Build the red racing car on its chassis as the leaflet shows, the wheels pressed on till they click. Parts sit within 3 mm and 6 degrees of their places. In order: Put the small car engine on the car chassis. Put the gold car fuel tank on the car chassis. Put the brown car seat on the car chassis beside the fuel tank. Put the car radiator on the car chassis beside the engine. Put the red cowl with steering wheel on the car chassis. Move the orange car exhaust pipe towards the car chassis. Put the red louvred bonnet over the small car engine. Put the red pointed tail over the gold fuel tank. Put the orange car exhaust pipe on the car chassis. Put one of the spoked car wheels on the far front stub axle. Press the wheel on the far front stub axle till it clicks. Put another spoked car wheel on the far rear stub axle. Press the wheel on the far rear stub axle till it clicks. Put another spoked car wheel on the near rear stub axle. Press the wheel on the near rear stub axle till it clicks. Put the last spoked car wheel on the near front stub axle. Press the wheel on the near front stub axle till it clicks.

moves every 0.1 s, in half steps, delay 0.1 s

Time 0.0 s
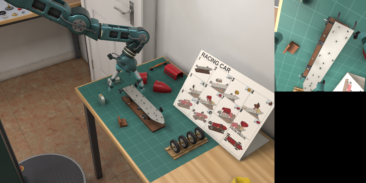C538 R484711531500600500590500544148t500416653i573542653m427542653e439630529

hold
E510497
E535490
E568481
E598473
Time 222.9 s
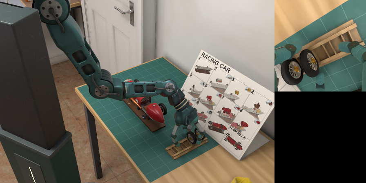C538 R548736469511598483413518546079t500452652i541524652m458524653e463668475

Rt500512500i490494500m510494500
Rt500512500i490494500m510494500
Rt500505500i490494500m510494500
Rt500510497i490494497m513493496
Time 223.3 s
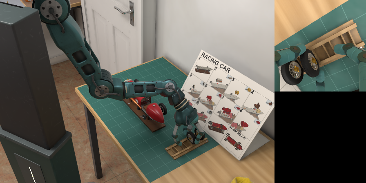C538 R548736469511598483413518546062t500460653i532518652m465520653e463668475

Rt500520493i479488490m526485489
Rt500530488i472484483m535480481
R500498500t500529489i478487487m534480482
R500488500t500532488i487492493m537479481
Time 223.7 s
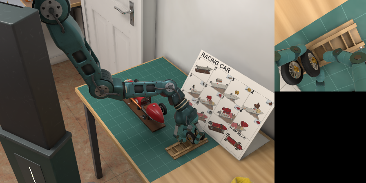C538 R548736469511598483413518546041t500461652i508505641m467519652e463668475

R500478500i497498501
R500474500i501501503
R500476500
R500484500
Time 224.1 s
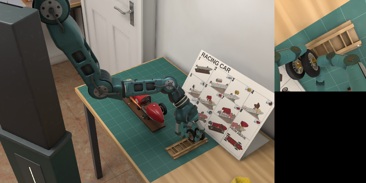C538 R548732469511598483413518546036t500462652i502501640m467519652e462668475

Ri499500500
hold
hold
R499486502
R493470502503502503500
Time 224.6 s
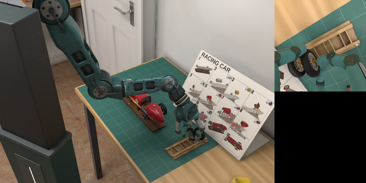C538 R548731469511598483413518546036t500462652i502501640m467519652e462668475

R478454504511506512500
R456446505521510521500
R427450511537512535500
R403460516551512545500
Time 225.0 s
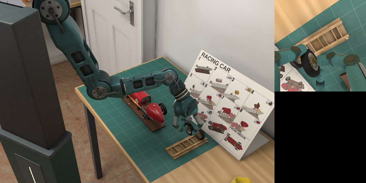C538 R543722470503599490414507550036t500462652i502501640m467519652e461668474

R390472518561508548500
R383486518567504546500
R383510518570500538500
R391530521569496528500
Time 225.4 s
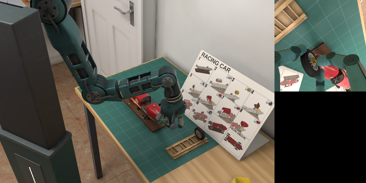C538 R520716475473591532422460548036t500462652i502501640m467519652e457669468

R409540524557494518500
R430542529543494511500
R456540533525496506500
R476536537
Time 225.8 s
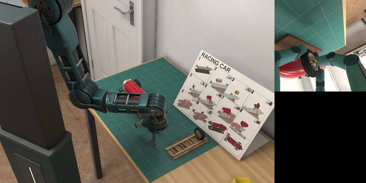C538 R500722481459565564429433522036t500462652i502501640m467519652e448672466

R486530538504500501500
R489526534
R492520527
R495514517
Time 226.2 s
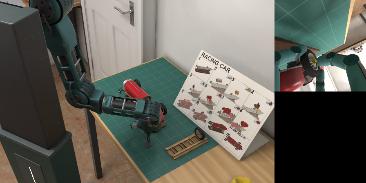C538 R496729489457561567430431518036t500462652i502501640m467519652e444672467

R498508508
hold
hold
hold
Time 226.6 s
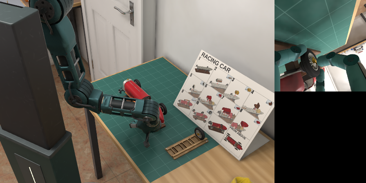C538 R495731491458561567430431518036t500462652i502501640m467519652e443672468

R502498501
R503498503498500499500
R505498504
R505500504
R505500504
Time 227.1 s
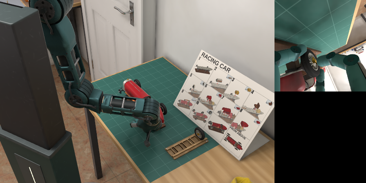C538 R496731491458562566429432519036t500462652i502501640m467519652e444672468

R507500504
R508500502
R506500502
R504500501
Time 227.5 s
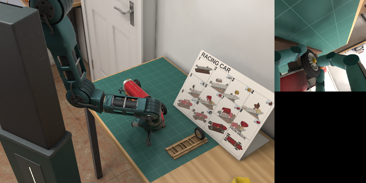C538 R497731492458562566429432518036t500462652i502501640m467519652e445672468

hold
hold
Rt500524492m529483488
Rt500508498m511494497
Rt500499500m500500501
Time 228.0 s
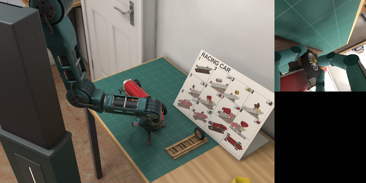C538 R497731492458562566429432518036t500462652i502501640m467519652e445672468

Rt500499500i501501500m499500500
Rt500498500i502501501m499501500
Rt500498500i503502501m499501499
Rt500495500i509505504m496502499
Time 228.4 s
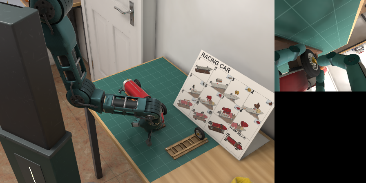C538 R497731492458562566429432518041t500459652i503502640m464521653e445672468

Rt500488500i525514509m491505499
Rt500490500i532518510m490506500
Rt500495500i529516508m495503500
Rt500501500i519511504m500500501
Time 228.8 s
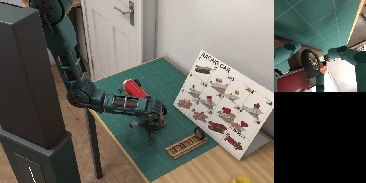C538 R498731492458562566429432519073t500449652i527516650m456526652e445672468

Rt500503500m503498500
R498500499i505503501
R487500494
R477500487
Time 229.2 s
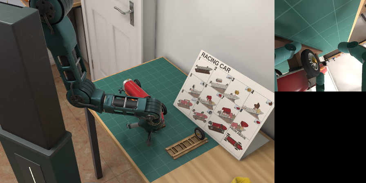C538 R497731492458562566429432519080t500451652i541523653m457525653e445672468

R480500490
hold
hold
Rt500503500i497499500m502499500
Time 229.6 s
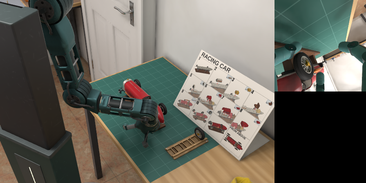C538 R494731490458562566429432519080t500451652i541524653m458524653e442672468

Rt500508500i493496500m507496500
Rt500512500i489494500m510494500
Rt500512500i489494500m510494500
Rt500512500i490494500m511494500
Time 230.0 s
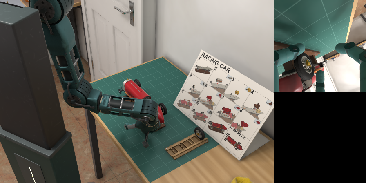C538 R494731490458562566429432518064t500460653i534520653m464520653e442672468

Rt500504499i494497498m506497499
Rt500513496i483490494m517490494
Rt500502500i499499500m503499500
Rt500508498i491495497m509495497
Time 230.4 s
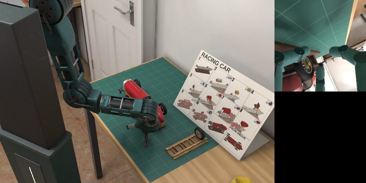C538 R494731490458562566429432518036t500472651i521512650m477513650e442672468

Rt500496502i506504503m495503503
R502500501
R509500505
R517500512
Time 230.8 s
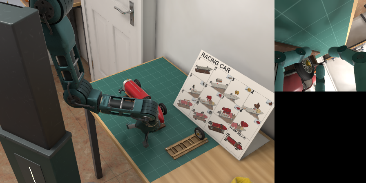C538 R494731490458562566429432518039t500472652i523513652m476514652e442672468

R522500515
R528498517501502498500
R537498522m498501500
R544500528t500497501
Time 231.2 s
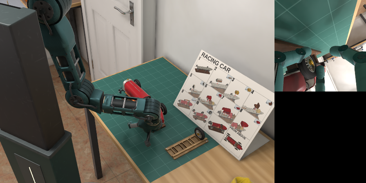C538 R496731492457561566430431518040t500472651i526515653m476514652e445672468

R544500526
R541500523t500494502m496502501
R529500515t500493503m495503502
R515500507t500492503
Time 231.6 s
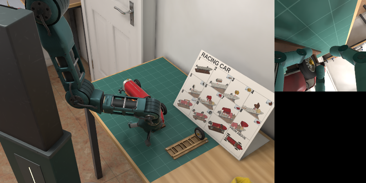C538 R496731492457562566430431518039t500474651i526515653m476514651e446672467

R503500499t500492503
R494500494t500491503m494503502
R493502496t500492502
hold
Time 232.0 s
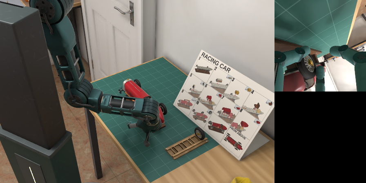C538 R495731491459562567429432519047t500467654i526515653m472516653e443672468

Rt500502499m501500499
Rt500505498m503499499
hold
R500500500
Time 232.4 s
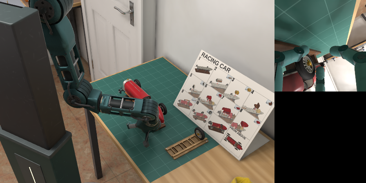C538 R495731491458562567429432519046t500468653i526515653m472516653e442672468

R502494494
R503486482
R510474468499504502500
R518462455501508504500
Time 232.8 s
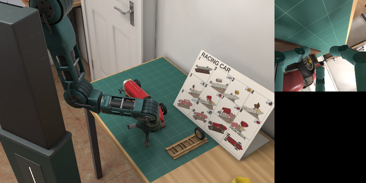C538 R495729489459562567429432519044t500469652i526515653m473515653e443672468

R531458455503522509500t500495500i505503500m496502500
R542460465509542519500t500489500i510506500m491505500
R552464481513558527500t500484500i514508500m486508500
R557466491513570533500t500487500i512507500m488507500
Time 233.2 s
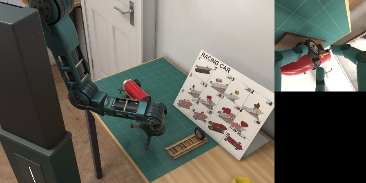C538 R503720481469555578442424531057t500462652i532518653m468518653e448671464

R560472496514576536500
R559480497513580538500
R558486501513580538500
R556490501513580538500
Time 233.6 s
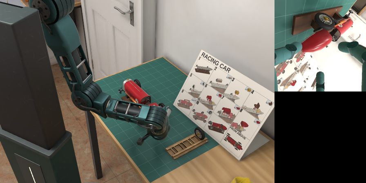C538 R517715480505543590486411543079t500452652i541524653m459524653e451671462

R554494500513580538500
R552494500513580540500
R550494501513580540500
R547494502513580540500
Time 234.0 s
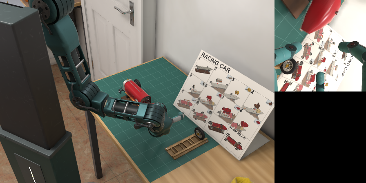C538 R529713480544542580534410528079t500452652i541524653m459524653e449671463

R546496502512580541500
R544496501512578541500
R542500500512578541500
R538508499512580541500
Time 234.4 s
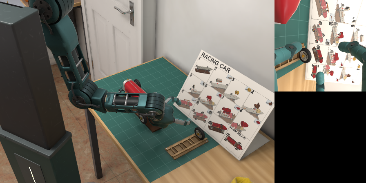C538 R540712479568553550565425491079t500452652i541524653m458524653e448671465

R535514501512580541500
R535518501512578541500
R534520500512578543500
R530522497512578543500
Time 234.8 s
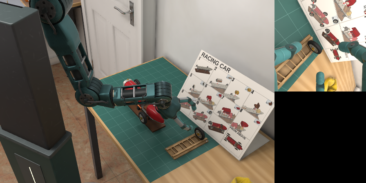C538 R547716479568572515566449446079t500452652i541524653m458524653e453670467

R530522497510578543500
R528522498509578545500
R526520498509576545500
R524520497510572543500
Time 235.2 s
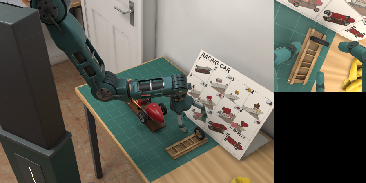C538 R553721478542590488537471412079t500452652i541524653m458524653e467666469

R520516496508562534500
R516512496507546525500
R507508498504526516500
R503502499502510507500
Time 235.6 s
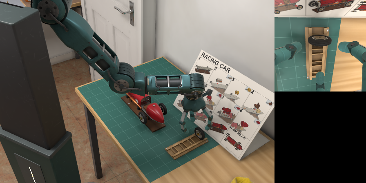C538 R556725477515597482507481402079t500452652i541524653m458524653e483657470

hold
hold
R499512497500500500500
R501526496
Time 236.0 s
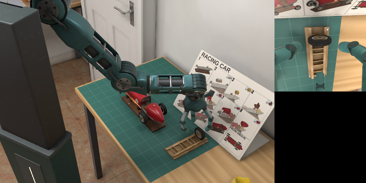C538 R556725477511598482503482402079t500452652i541524653m458524653e485656469

R504540493
R507546492
R504540493
R503524497500500500500
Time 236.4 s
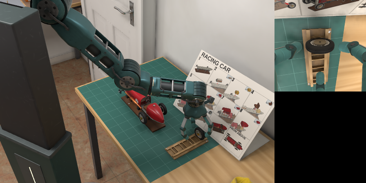C538 R557734475511598482503482402079t500452652i541524653m458524653e488653469

R501512498
hold
hold
hold
Rt500503500i497499500m503498500
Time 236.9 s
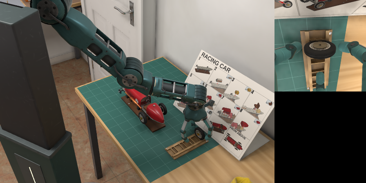C538 R557736475511598482503482402079t500452652i541524653m458524653e491651469

Rt500508500i493496500m508496500
Rt500512500i490494500m511494500
Rt500512500i489494500m511494500
Rt500502500i496498500m504498500
Rt500510497i486492496m511493496
